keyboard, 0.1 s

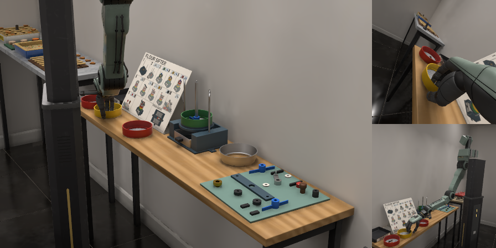R -386 934 2678, -1 97 22, -6 -22 97, 24, tips 20 35 149, 27 78 150, 5 78 150, -16 79 145. Base. Camera 966, 0 35 94, 100 0 0

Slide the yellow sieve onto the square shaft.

> x9
